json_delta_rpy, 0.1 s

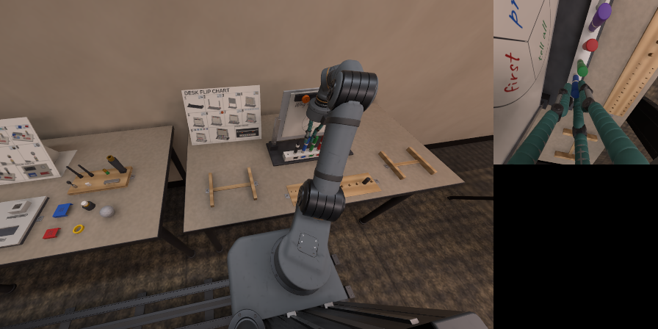R 561 -250 147, 1 1 -100, -50 -87 -1, 18. Base. Camera 14 156 735, 60 -11 -79, -17 -98 0

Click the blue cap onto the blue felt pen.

{"arm": {"position": {"x": 0.1, "y": -0.1, "z": -4.1}, "grip": 0.00}}
